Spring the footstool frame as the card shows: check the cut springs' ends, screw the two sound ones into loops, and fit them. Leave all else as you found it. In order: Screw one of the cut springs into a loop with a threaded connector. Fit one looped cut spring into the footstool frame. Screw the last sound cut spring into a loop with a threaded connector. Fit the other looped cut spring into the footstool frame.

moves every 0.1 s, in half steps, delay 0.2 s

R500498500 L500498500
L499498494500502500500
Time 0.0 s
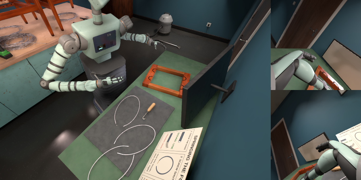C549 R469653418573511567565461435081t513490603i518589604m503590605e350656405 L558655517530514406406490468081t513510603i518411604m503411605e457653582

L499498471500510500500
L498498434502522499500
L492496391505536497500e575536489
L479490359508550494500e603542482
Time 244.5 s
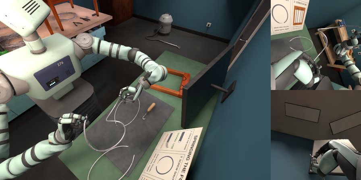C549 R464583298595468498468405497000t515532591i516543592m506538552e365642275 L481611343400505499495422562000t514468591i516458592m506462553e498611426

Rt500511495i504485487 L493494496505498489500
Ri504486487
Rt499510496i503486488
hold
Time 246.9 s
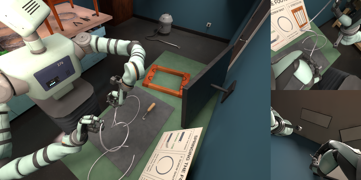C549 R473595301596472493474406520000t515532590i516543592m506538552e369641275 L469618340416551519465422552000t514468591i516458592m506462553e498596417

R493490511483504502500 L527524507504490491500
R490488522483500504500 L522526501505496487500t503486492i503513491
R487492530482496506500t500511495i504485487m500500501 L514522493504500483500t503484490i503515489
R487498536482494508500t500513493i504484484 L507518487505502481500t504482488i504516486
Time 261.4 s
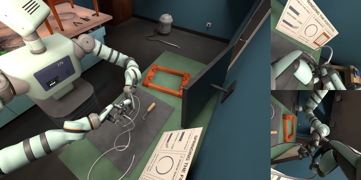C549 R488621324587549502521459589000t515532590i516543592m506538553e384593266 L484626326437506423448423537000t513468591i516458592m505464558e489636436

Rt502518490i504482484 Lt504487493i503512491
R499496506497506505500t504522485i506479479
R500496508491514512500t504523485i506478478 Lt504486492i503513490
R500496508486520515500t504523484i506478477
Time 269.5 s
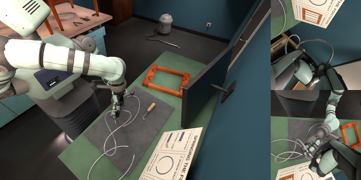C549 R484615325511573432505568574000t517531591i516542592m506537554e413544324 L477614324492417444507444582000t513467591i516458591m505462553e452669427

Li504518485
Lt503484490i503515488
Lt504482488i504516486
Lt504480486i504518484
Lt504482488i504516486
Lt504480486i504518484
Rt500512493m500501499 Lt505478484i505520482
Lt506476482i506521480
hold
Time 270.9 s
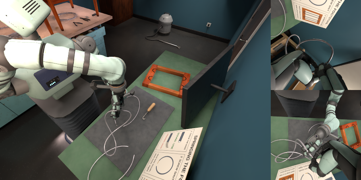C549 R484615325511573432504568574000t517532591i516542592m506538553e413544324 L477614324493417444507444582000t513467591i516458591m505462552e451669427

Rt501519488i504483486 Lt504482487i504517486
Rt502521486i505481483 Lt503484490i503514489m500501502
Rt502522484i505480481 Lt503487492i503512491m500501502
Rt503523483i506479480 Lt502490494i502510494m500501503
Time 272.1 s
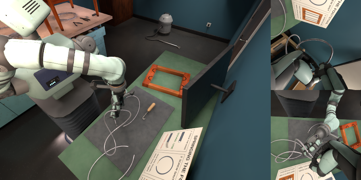C549 R484615325511573432505568574000t516533590i516542592m506538554e413544324 L476614324492417444507444582000t514468591i516458592m505463558e452669428

Lt500501500i499500500
Rm500500503 Li500499500
Rt499505497 Lt500502500i500499500
Rt499506497 Lt500502500i500498500
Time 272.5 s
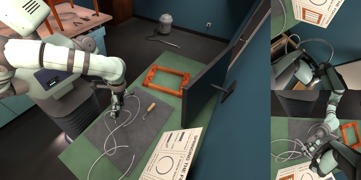C549 R484615325511573432505568574000t516531591i516542592m505537557e413544324 L476614324492417444507444582000t514468591i516457592m505463559e452669428

Ri501494496 Lt500504500i499497500
Rt500507496m500500499 Lt500509500i498488500m500500501
Rt500508496i501493496m500500498 Lt500506500i498487499m500500502
Ri500493495 Lt501503500i499490499
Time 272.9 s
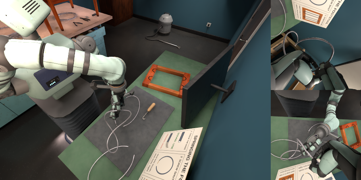C549 R484615325511573432505568574000t515531591i517542592m506537559e413544324 L476614324492417444507444582000t514471591i516455592m505463559e452669428

Rt501509495i500492495m500500498 Li500498499m500500502
L497504503
Rt501511494i502491494m500500498 L498514508i500502500
L499522514m500500501
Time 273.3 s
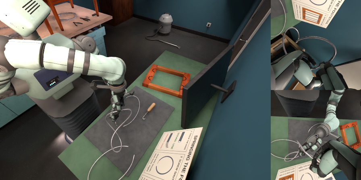C549 R484615325511573432505568574000t515531591i516542592m506537557e413544324 L476614324492417444507444582011t514476591i514443591m505463561e452669428

Rt501512493i502490493m500501498 L500528518
L500530525
Rt501513493i502489492m500501498 L504532534
L510528544
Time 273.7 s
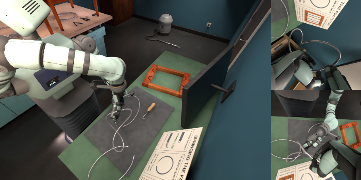C549 R484615325511573432505568574000t515531591i516542592m506537555e413544324 L476620327493417444507444582010t515476591i514445591m505463562e449671431

L516522553
L521514565
L528506573
L531500577
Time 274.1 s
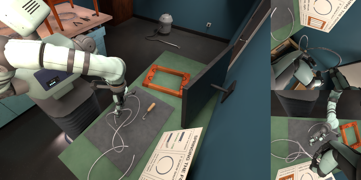C549 R484615325511573432505568574000t515532591i516542592m506538553e413544324 L479626337493417444507444582010t515476591i514445592m505463562e445672440

L531494575
L526492564
L520492546
L510494527
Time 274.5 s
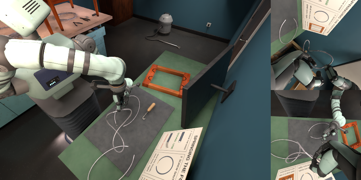C549 R484615325511573432505568574000t515532591i516543592m506538553e413544324 L486627354493418444507443582010t515476591i514445592m505463562e444671451

L502496511
hold
hold
hold
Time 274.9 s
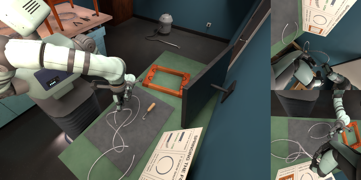C549 R484615325511573432505568574000t515532591i516543592m506538553e413544324 L489627361492417444507444582010t515476591i514445592m505463562e444670456

hold
L499498498
hold
hold
hold
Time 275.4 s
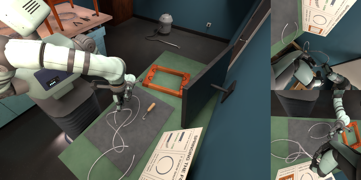C549 R484615325511573432505568573000t515532591i516543592m506538553e413544324 L490627361493417444507444582010t515476591i514445592m505463562e444670455

Re503510480
Re506526450
R496498499t502513492e509540436
Re511548437
Re512554441
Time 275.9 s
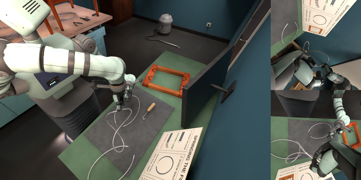C549 R484615325511573432504568573000t515532591i516542592m506538553e414546319 L490627361493417444507444582010t515476591i514445592m505463562e444670455

Re514558450
Rt502515490i502487490e516564459
Rt503517488i503485488e517572463
R499496498t503519486i504483486e519570474
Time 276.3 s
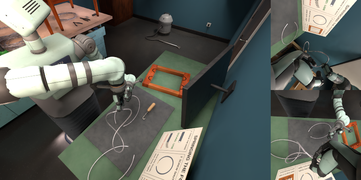C549 R484615325511573433505567574000t515532591i516543592m506538553e416557306 L490627360493417444507444582010t515476591i514445592m505463562e444670455

Rt503521485i504481484e516568483 Le502498499
Rt504523482i505481483e517570490
R496496501494500501500t504524481i505480482e514548501
R492492500485500503500e511502515
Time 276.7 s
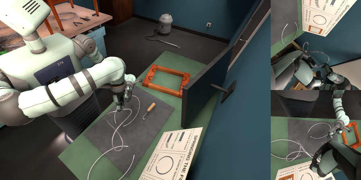C549 R484615325511573433505567574000t515532591i516542591m506538553e420573299 L490627360493417444507444582010t515476591i514445592m505463562e444670456

R487488501478500505500t504521484i505482485m500500499
R485486501476500506500t503517488i503485489
R485486501476498506500t502513491i502489492m500501498
R485488501476498506500t502512492i502490493m500500499
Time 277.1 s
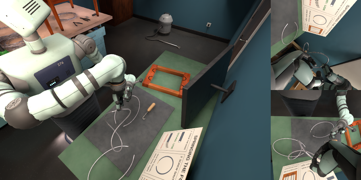C549 R483614324509567426503574567000t515533591i516542592m506538553e422576301 L490627360493417444507444582010t515476591i514445592m505463562e444670456

R486488499478500507500
R486486499478498505500
R486486499476498505500
R485488501476498505500
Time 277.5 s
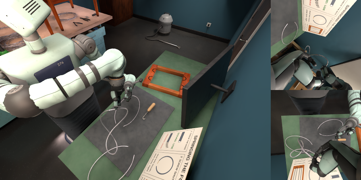C549 R480611324507553415499585553000t515532591i516542592m506538551e422570306 L490627361493417444507444582010t515476591i514445592m505463562e444670456

R485488501476496505500
R484488498478496505500m500500501
R486488499478496505500
R486486499476496505500
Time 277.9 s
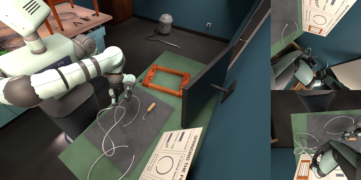C549 R478608324508537407494593536000t515532591i516542592m506538551e422565311 L490627361493417444507444582010t515476591i514445592m505463562e444670456

R486488499477496503500
R486488499477496503500e497476528
R484488498477494503500e495474528
R484488500479494503500t502514491i502489492
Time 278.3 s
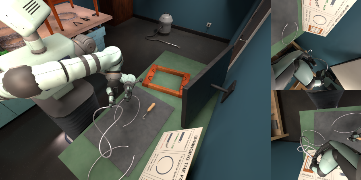C549 R476606323510520403491598519000t515532591i516542592m506538552e422561316 L490627361493417444507444582010t515476591i514445592m505463562e444670456

R486488499479494503500
R486488497479494503500
R486488499479494503500t502512491i502490493e495482528
R486488499477492503500t502514490i502489492e494480532
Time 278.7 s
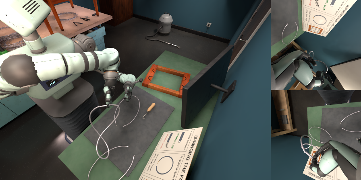C549 R473603323514503401488599501000t515532591i516542592m506538552e421555321 L489627361493417444507444582010t515476591i514445592m505463562e444670456

R486488499477492503500t502512491i502490493
R484486498479492503500t502514491i502489493
R484488498479492501500
R486488497479492501500t503516489i503487491e499496512
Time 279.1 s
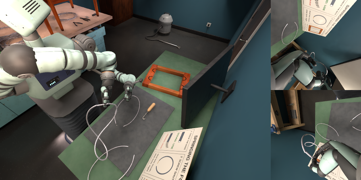C549 R471600323520486403486598483000t515532591i516542592m506538552e419551327 L490627361492417444507444582010t515476591i514445592m505463562e444670456

R488490497483494502500t503518487i503485489e501502504
Rt504520485i504483487
R496496499498500500500t503517488i503486490
Rt502513491i502490493
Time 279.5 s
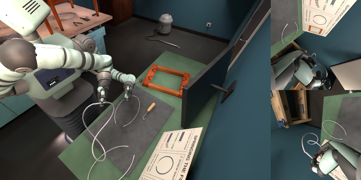C549 R469598322527471408486593467000t515532591i516542592m506538552e418550330 L490627361493417444507444582010t515476591i514445592m505463562e444670456

Ri502490494
hold
hold
hold
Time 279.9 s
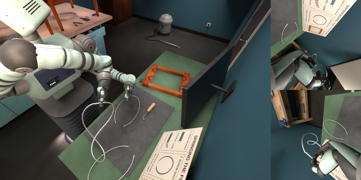C549 R469598322526471408487593466000t515532591i516542592m506538552e418550330 L490627361493417444507444582010t515476591i514445592m505463562e444670456

hold
hold
R499494506504500501500 L497500489498496508500
R500492510510500500500 L495506476499492514500
R500490510512502501500e497494503 L493508471500490516500
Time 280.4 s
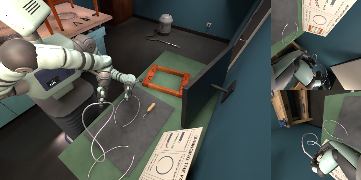C549 R469598322526471408486593467000t515532591i516542592m506538552e418550330 L490627360494417444507444583010t515476591i514445592m505463562e444670456

R502492509512502501500e498494510 L488508472500490516500
R502492511512502501500 L488508474500492516500e475510477
R501490513512502501500 L488508474500492516500e475510477
R502490511512502501500 L486508474498492516500e476508480
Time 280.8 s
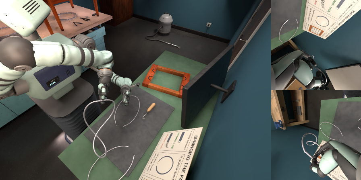C549 R470597325525480405485596476000t515532591i516542592m506538552e418548330 L489630354508417445508446584010t515476591i514445592m505463562e439672452

R502492509512502501500 L484510473498492518500
R502490511512502501500 L482508471498492518500
R502488511512500501500 L480506472498492516500e488504489
R501490513512500501500 L478508474500492516500e500500500
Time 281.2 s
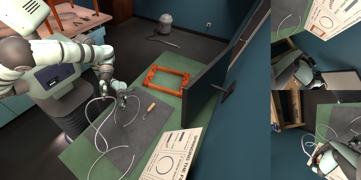C549 R471595327524490403484598486000t515532591i516542592m506538552e418548330 L487632348523418448510448585010t515476591i514445592m505463562e434674447

R503490513512502501500 L476508473500492516500e506500501
R503490513514502501500 L474508471498492516500e507500496
R502490511514502501500 L474506471496492517500e525496500
R502490511514500501500 L472504471496492517500e555486509
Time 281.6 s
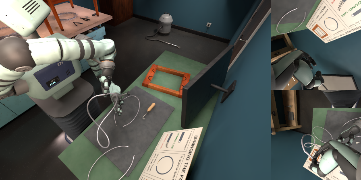C549 R472594331523500403483598496000t515532591i516542592m506538552e417548329 L483634342536421450511451586010t515476591i514445592m505463562e432675445

R503490513514500503500 L470506472498492516500e553488501
R503490511514502501500 L468508472498490516500e517498481
R501490513514502501500 L466504469496490516500t500503500i500497500
R501488513514500501500 L464500469494492515500
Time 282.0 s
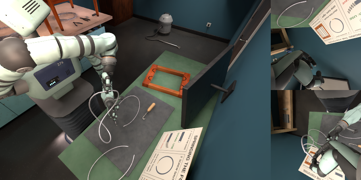C549 R474593334522513403481598508000t515532591i516542592m506538552e418549329 L477637335552426457511456589010t515476591i514445592m505463562e440673444

R501488513514500501500 L462500468494492515500e467510457
R502488511514502501500 L465498467494490515500t499505500i499496500e478506456
R503490513514500501500 L467496465492490515500t499503500i499498500e480502454
R505490514514500501500 L468494461491492512500t499506500i499494500e483498451
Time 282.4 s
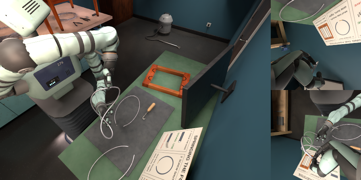C549 R474591336521522405480596518000t515532591i516542592m506538552e418549329 L470637329562430463510461591014t514479591i514442592m505463562e434675437

R503490511514500501500 L471490460491492512500t500502500i500498500e487496445
R502490511512500501500 L478488456491490512500t499506500i499493500e484492440
R500492508510500502500 L486486449489490510500t499505500e493488435
L503484445487492509500e521482431
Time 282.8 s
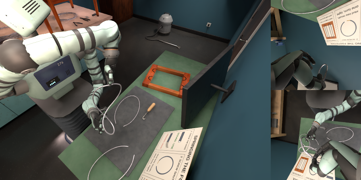C549 R476590339520533408478593529000t515532591i516542592m506538552e418550329 L465636321571435473507468595021t514484591i514437592m505463562e430675425

L518484445488494507500e539476433
L514488466e528482460
L504494491
L498498501
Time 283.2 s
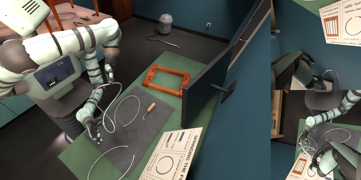C549 R476590340520536409477592532000t515532591i516542592m506538552e419550329 L467634309576437484502477597028t513488591i513432592m505463562e434670409

hold
hold
hold
L500498500
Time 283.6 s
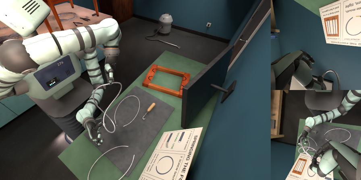C549 R476590340520536409477592532000t515532591i516542592m506538552e418550329 L466634309576437483503477597028t513489591i513432592m505463562e434670409

R498498500 L500498500
L500498502
hold
hold
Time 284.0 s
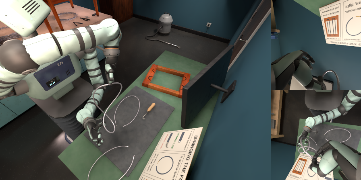C549 R476590340520536409477592532000t515532591i516542592m506538552e419550329 L467634309576437483503477597028t513489591i513432592m505463562e434670409

hold
L515482496t500498500i500501500e523492491
L531468493t501493499i501506499m500500499e545486486
L537466492t501497500i501502500m499500500e551482486
R500498500500502500500 L535466492t501496500i501505500m500500501e548480487
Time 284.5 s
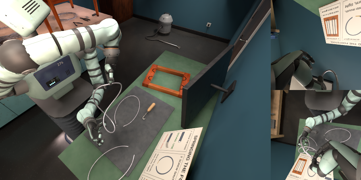C549 R476590340520536409477592532000t515532591i516542592m506538552e419550329 L468632308576437483503477597028t513488591i513432592m505463562e437669409

R498496501 L531468493i500504500m500500501e536482486
L528472494t500496500i500505500
L521476497t501494500i501505500
L515480497t500498500i500505500
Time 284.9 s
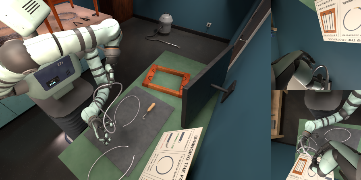C549 R476590340519536409477592532000t515532591i516542592m506538552e419550329 L477626307576437483503477597020t514483591i514438591m505463563e446666406

L509488498t500498500i500505500
L502494499t500499499i500505500
Lt501498499i501505500
Lt501497500i501505500
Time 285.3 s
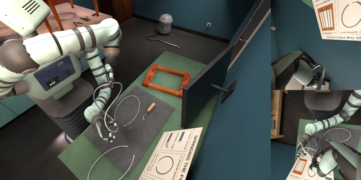C549 R476590340519536409478592532000t515532591i516542592m506538552e419550329 L481622306576437483503477597013t514479591i514444591m505463563e449664405

L498496501t501496500i501505500
Li500505500
Lt500496500i500505500
Lt500497500i501505500
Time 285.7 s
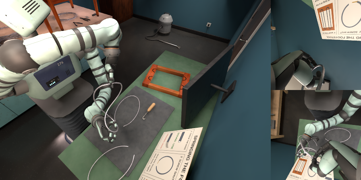C549 R476590340519536409477592532000t515532591i516542592m506538552e419550329 L481622306576437483503477597007t515476590i515449592m505463563e449664404

Lt500497500i501505500
Lt500497500i501505499
Lt499496500i500505499
L496496501t499496500i500504499
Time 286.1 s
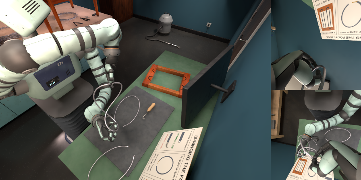C549 R476590340519536409477592532000t515532591i516542592m506538552e419550329 L481622306576437483503477597001t515472590i516455592m505463563e449664405

Lt500495500i500504499
Lt500495500
Lt501495497i501505497m500500499
Lt502485490i503514489m500500497
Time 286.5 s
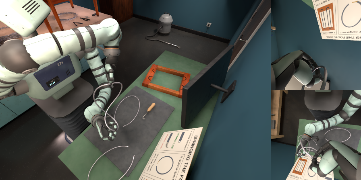C549 R476590340519536409477592532000t515532591i516542592m506538552e419550329 L481622306576437483503477597000t514470591i516458592m505463563e449664405

R496498501500502498500 L494506499502498500500t504477483i505520481
R495498505503506497500 L486520497506496501500t504476482i505521480m500500497
R495496505505508497500 L481530495507496504500t504477484i505521482m500500497e488504497
R493496502505510497500 L479534495509494504500t504479486i505519484e497500497
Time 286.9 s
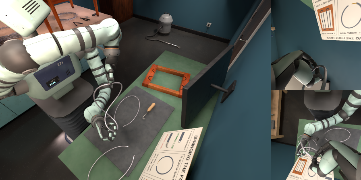C549 R476590340518537409479592533000t515532591i516542592m506538552e419550329 L480623306576438483502476597000t515468589i517459590m505463560e449664404

R494498501505512497500 L479534495510492502500t504478483i505520480m500500497e499498496
R496500499503512495500 L480532497510492502500t504477482e499498496
R497500495503512495500 L484532500512490503500m500500497e501498496
R498498493503514495500 L485528503512490503500e501496494
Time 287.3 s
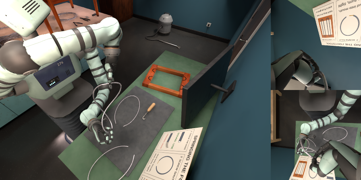C549 R475590341511540409485591538000t515532591i516542592m506538552e419551329 L476633304579441483497468595000t515466590i517460591m505463556e447665404

R498498491501514494500 L488526507512488501500m500500498e501498496
R496498491501514494500 L493522511511488498500m500499498e499500498
R498498491501512494500 L499520512511488498500e496502499
R498496489501512494500 L501518515511486498500e498500500
